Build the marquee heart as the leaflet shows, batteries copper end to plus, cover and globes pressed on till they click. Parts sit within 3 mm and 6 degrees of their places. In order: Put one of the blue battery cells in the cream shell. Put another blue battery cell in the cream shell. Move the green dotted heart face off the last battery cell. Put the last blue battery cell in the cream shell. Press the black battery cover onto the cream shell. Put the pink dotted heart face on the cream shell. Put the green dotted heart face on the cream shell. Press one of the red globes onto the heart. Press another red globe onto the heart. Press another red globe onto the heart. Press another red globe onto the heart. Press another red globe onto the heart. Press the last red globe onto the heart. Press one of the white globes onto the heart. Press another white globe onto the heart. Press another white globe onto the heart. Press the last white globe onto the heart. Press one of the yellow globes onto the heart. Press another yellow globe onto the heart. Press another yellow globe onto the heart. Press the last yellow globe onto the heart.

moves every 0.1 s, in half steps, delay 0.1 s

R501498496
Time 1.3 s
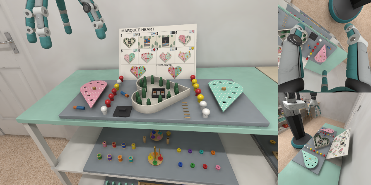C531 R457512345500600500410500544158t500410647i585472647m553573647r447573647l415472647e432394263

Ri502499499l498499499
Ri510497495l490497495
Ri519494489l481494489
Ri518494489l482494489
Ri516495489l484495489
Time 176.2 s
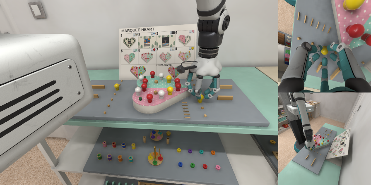C531 R554580374500600500562500579032t500476646i523493647m514520647r486520646l477493646e507437330

R500510498t500504501i495502500m497495500r502496501l504501501
R500504498t500508500i495502500r505493500l508502500
R500502498t500506500i494502500m497495500r504495500l506502500
R498502498t500506499i494501499m497495499r504495499l506502499
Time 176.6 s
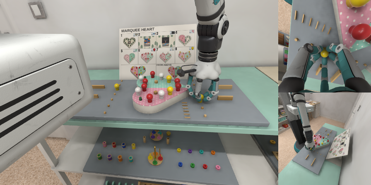C531 R554583374500600500562500579023t500481647i519494647m512516647r488516647l481494647e508439331

R498502498t500505497i493502496m495494496r505493496l507502496
Rt500516490i479507486m486482486r514481485l521507486
Rt500525483i468510474m480473474r521472473l533510474
Rt500527481i465511471m478470471r522470470l535511471
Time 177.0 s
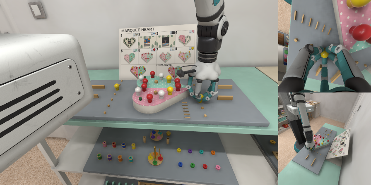C531 R554583374500600500562500579019t500483646i517495646m511514646r490514646l484495646e508440331

Rm478470471r523470470
Rt500527481i465510471l534512471
hold
hold
R500470498
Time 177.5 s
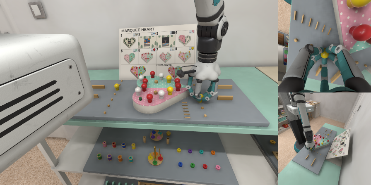C531 R554583374500600500562500579017t500484646i516496646m510514646r490513646l485495645e508440331

R496440499
R479416497500502500500
R459412496500504500500
R432424494500508500500
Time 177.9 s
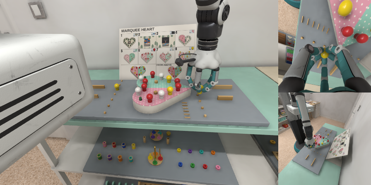C531 R551570374500600500563499578017t500484646i516496646m510514646r490513646l485495645e504432329

R412446493498510502500
R400470491498510502500
R393486490500510500500
R391494490500510500500
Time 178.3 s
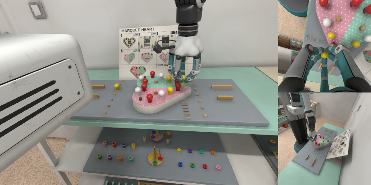C531 R532560372500600500568500573017t500484646i516496646m510514646r490513646l485495645e493418325

R391498490500510502500
R391502490500510502500
R393504490500512502500
R405508490500510502500
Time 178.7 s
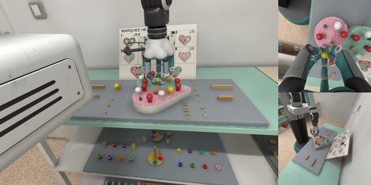C531 R509561371501600500573499568017t500484646i516496646m510514646r490513646l485495645e481411326

R422514491500508502500
R452520493
R479522497i465509472m478470471r524471470l534512472
R495514497
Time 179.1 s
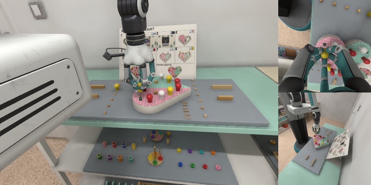C531 R495564369500600500577500564017t500484646i516496646m510514646r490513646l485495645e474410328

hold
hold
R500498498
R500502498
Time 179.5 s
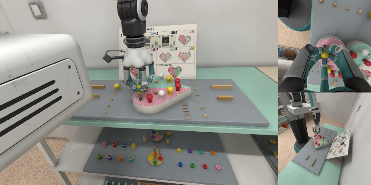C531 R494565369500600500577500564017t500484646i516495646m510514646r490513646l485495645e475411329

R500516498
R501532496
R501536496500500498500
R502534498
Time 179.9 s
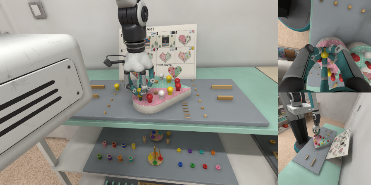C531 R494569369500600500577500564017t500484646i516495646m511514646r490513646l485495645e476413332

R500530498
R500526498
R500524498i465511471r522470470l534511471
R500520498
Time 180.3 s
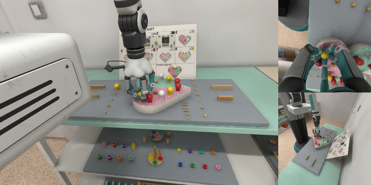C531 R494574369501600500577499564017t500484645i516496645m510514645r490513646l485495645e477417335

R500510498
R500498498
R500492498
R500488498
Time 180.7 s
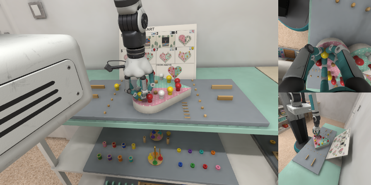C531 R494573369501600500577500564017t500484645i516496645m510514646r490513646l485495645e477416334

hold
R502490498
hold
hold
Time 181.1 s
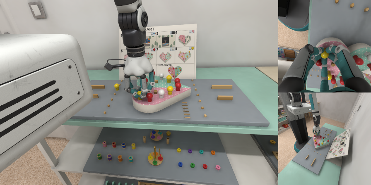C531 R494572369501600500577500564017t500484645i517496645m510514646r490513646l485495645e477416334

hold
R499500496t500520487i472508480m482476479r518476479l527509480
R499504496t500507496i489503494m493491494r507491494l510503494
Rt500499500i500500501m500500501r500500501l501500500
R502498498i501500500m500501500r500501500l500500499
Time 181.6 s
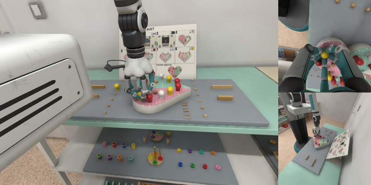C531 R494573369501600500577500564019t500483646i517496646m511514646r489514646l484495646e477416334

Rt500500499r500500499l500500499
Rt500500499i500500499m500500499r500500499l500500499
Rt500498499i502500499m501502499r499502499l498500499
Rr498502499
R500494498i501500499r499501500
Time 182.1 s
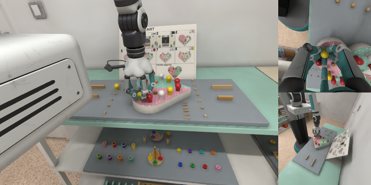C531 R494573369501600500577500564024t500480645i520495646m512516646r488516646l482494645e477416334

R498474500t500499500i502499500m501502500r499502500l498499500
R493454507t500498501r499503501l497499501
R473456534t500497501i502498501m501502501l497499501
R451470564l497499501
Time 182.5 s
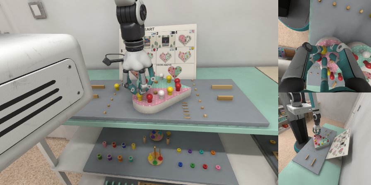C531 R493567371501600500577499564028t500478645i522494646m513518646r487518646l480493645e475413331

R441484581t500498501m501501501r499501500
R439494582r499501500
R437498580i501499500
R439502580l499500501
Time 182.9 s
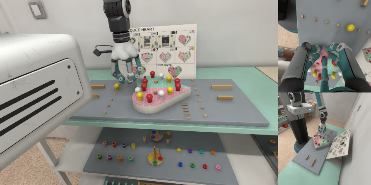C531 R480564388501600499577500564032t500476647i522493646m514519647r486519646l478493646e467414336

R441510580
R442520575
R454534559
R470544541
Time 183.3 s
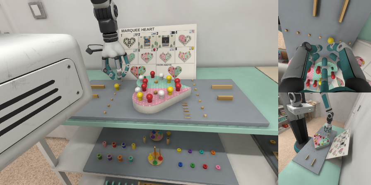C531 R468568405501600499577500564032t500476647i523492646m514519647r486520646l477493647e459421344

R487540520502500502500
R497528505
R500512498
hold
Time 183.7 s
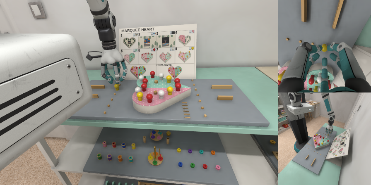C531 R465576410500600500577500564032t500476647i523492646m514519647r486520646l477493647e458429351

hold
hold
R502516498
R502534498
R501534496
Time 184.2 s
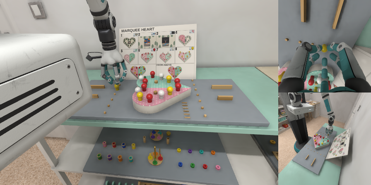C531 R464576410500600500577500564032t500476647i523492646m514519647r486520646l477493647e458430351

R500520498t500502500i499500500m499498500r501499500l502501500
R500508498t500505500i496501500m497496500r503496500l505502500
R502502498t500505500i493502500r505493500l505502500
R502502498t500505500i491503500m497495500r503496500l506502500
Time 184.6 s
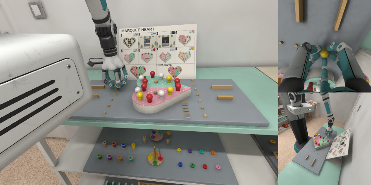C531 R464582410500600500577500564029t500478647i522493646m513518647r486519646l478493647e458434354

Rt500505500i496502500m497495500r503496500l506502500
R500502498t500501499i499500499m499499499r501499499l502500499
Rt500511494i486505491m490487491r510486491l516505490
Rt500521487i472509480m483476479r518475479l529509478
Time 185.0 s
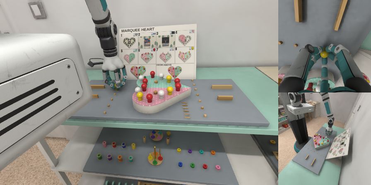C531 R465583410500600500577500564021t500481647i518494647m511515648r489515647l482494648e458435354

Rt500527481i465512471m478470470r522469470l536511469
Rl536511470
hold
hold
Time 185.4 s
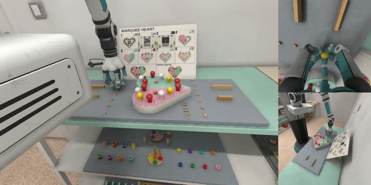C531 R464583410500600500577500564017t500483646i516494645m509514646r490513646l484495646e458435354

R502472498
R506442497500502500500
R520418501500506500500
R539414504500512500500
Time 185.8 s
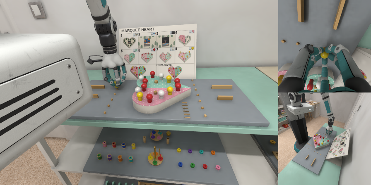C531 R465578410500600500577499564017t500484645i516495645m509514646r490514646l484496646e458431352

R566430510500520502500
R587452513500526502500
R599476516500528500500
R601492515500530498500
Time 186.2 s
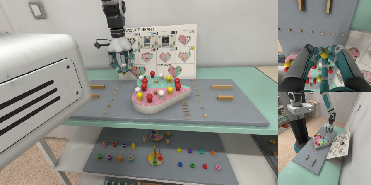C531 R478563412500600501585500553017t500484645i516495645m509514646r490514646l484496646e464424346

R591502515500528500500
R576506511500522500500
R549512505500514498500
R522514501
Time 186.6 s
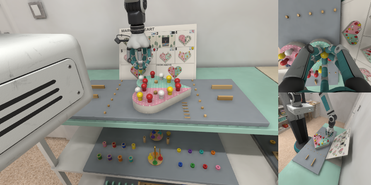C531 R497563416499600500594500535017t500484645i516495645m509514646r490514646l484496646e473429347

R506508501500502500500
hold
hold
hold
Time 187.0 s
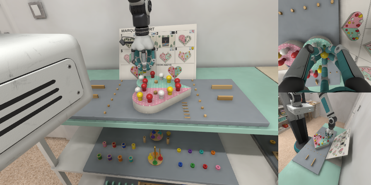C531 R500566416500600499595500532017t500484645i516495645m509514646r490514646l484496646e475431348

R501516496502500498500i467512472m480470471r521470470l535510471
R501534496
R499540496
R502534498
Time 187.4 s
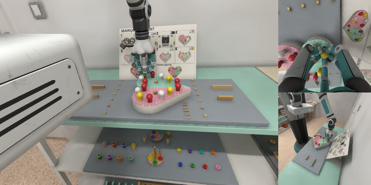C531 R500569416501600500595499532017t500484645i516495645m509514646r490513646l484496646e475433349

R502528498
R501524496
R501524496
R501522496
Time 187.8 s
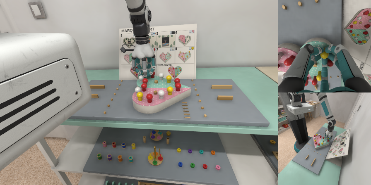C531 R500574416501600501595499532017t500483645i515494645m509513645r490513645l484496645e476436351

R499510496
R499500496
R499492496
R501488496
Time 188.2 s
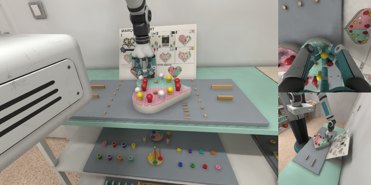C531 R500574416501600500595499532017t500483645i516494645m509513645r490513645l484496645e476436350

R502488498
hold
R500492498
hold
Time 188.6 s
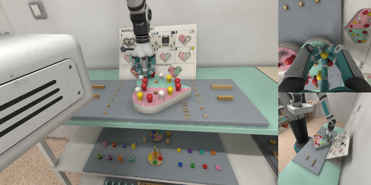C531 R500573416501600500595499532017t500483645i516494645m509513645r490513645l484496645e476435350

hold
R502498498t500521486i472510479m482475478r518475478l530509478
R502502498t500508495i488504493m493490493r508489493l513504493
R502502498t500499500i499500500m500500501r500500501l500500501
Ri500500499m500501500r500501500l499500500
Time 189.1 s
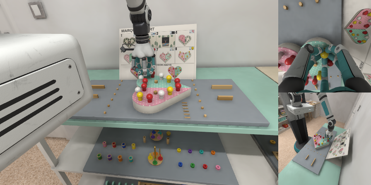C531 R500573416501600500595499532018t500483645i516494645m509514645r490513646l483495646e476436350

Ri500500499r500501499
Rt500500499i500500499m500500499r500500499l500500499
Rt500498499i501500499m501501499r499501499l498500499
Ri502500499m501502499r498502499l498499499
Rm501502499
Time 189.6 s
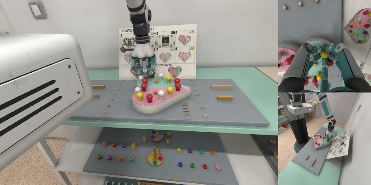C531 R500573416501600500595499532023t500480645i519493645m511516646r489516646l481495646e476436350

R500498498i501500500m501501500r499501500
R500484498
R500462498t500500501m501501501r499501501l499500501
R501436492t500495501i505499501m504505501r497505501l495498501
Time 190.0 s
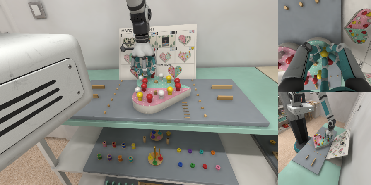C531 R500571416501600500595499532026t500479645i520493645m512517645r488517645l479494645e476435350

R500416484t500490501i509498501m506508501r494508501l491497501
R498408470t500489501i510497502m506508501r494509501l490496501
R493414451i508498501l493497500
R493426440
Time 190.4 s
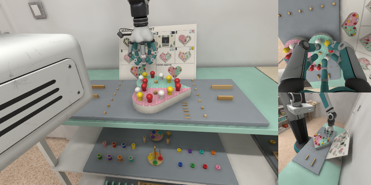C531 R500556413501600501595499532042t500471646i527491646m517523646r483523646l473492646e473423342

R493438438i502499500
R494454448m501501500
R494470462498500502500
R497482478
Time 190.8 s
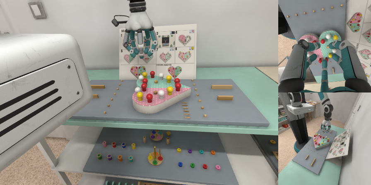C531 R498543401501600501595499532049t500467647i531490646m519526647r481527647l469490646e470411331

R501492490
hold
hold
hold
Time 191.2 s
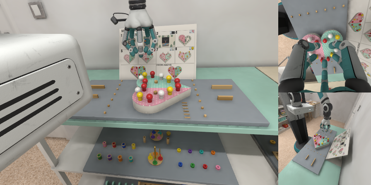C531 R498541398500600500595500532050t500467647i531490646m519527647r481527647l469490646e470409329

hold
hold
hold
hold
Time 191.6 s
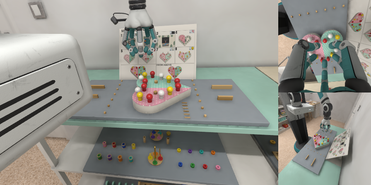C531 R498541398500600500595500532050t500467647i531490646m519527647r481527647l469490646e470409329

hold
hold
hold
hold
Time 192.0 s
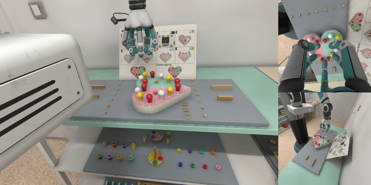C531 R498541398500600500595500532050t500467647i531490646m519527647r481527647l469490646e470409329

done
